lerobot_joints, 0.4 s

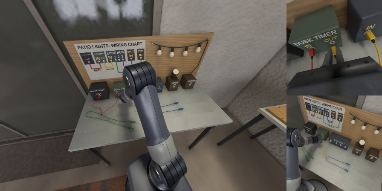R joints -11 42 95 74 -17 120, 651 37 69, 76 -14 -64, -19 -98 0, 14. Torso joints 428. Camera 18 107 660, 67 -24 -70, -35 -94 -1
{"j1.pos": -10.9, "j2.pos": 41.9, "j3.pos": 94.7, "j4.pos": 74.2, "j5.pos": -17.5, "j6.pos": 120.3, "grip.pos": 13, "t1.pos": 427.5}

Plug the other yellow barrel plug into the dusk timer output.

{"j1.pos": -10.1, "j2.pos": 43.5, "j3.pos": 91.3, "j4.pos": 78.6, "j5.pos": -16.5, "j6.pos": 115.1, "grip.pos": 0, "t1.pos": 427.5}
